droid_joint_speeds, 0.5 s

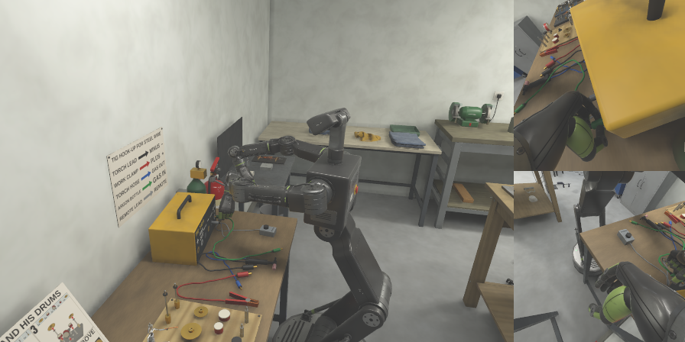R joints 93 21 -109 45 -61 104 74, 525 -244 117, -5 -42 -91, -72 64 -26, 32, tips 15 23 124, 21 70 125, 4 70 126, -13 71 122, -27 72 109. L joints 82 -2 -99 53 -108 103 -5, 561 47 47, 29 -6 -95, 38 -91 17, 2, tips 17 -34 106, 18 -56 109, 7 -46 62, -10 -44 56, -23 -42 51. Torso joints 457. Base. Camera -261 1365 947, 39 -84 -38, -90 -43 1

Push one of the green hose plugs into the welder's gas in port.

[-0.01, -0.02, 0.00, -0.04, 0.00, 0.01, -0.02, 0.67, 0.000, 0.000, 0.000, 0.000, 0.000, 0.000, 0.000, 0.000, 0.000, 0.000, 0.000, 0.000, 0.000, 0.000, 0.000, 0.00, -0.07, -0.01, -0.19, -0.01, -0.04, -0.12, 1.00, 0.000, 0.000, 0.000, -0.002, -0.001, 0.004, 0.000, 0.000, 0.000, 0.000, 0.000, 0.000, 0.000, 0.000, 0.000, 0.000, 0.000, 0.000, 0.000]
